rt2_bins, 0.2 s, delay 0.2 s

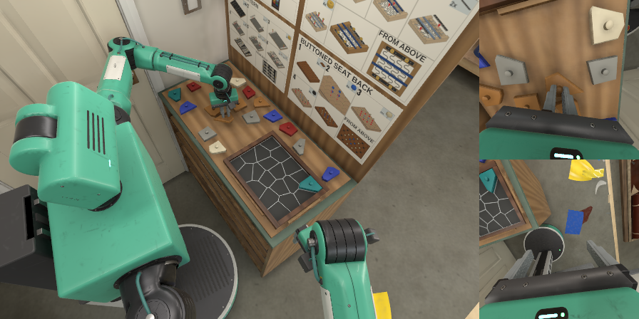R 403 -287 298, 0 0 -100, 0 -100 0, 110. L 479 402 72, 0 0 -100, -97 23 0, 13. Base. Camera 215 -320 965, 21 47 -86, 90 -44 -2

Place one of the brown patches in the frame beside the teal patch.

0 128 128 128 128 128 128 0 136 96 130 127 129 183 255 128 128 128
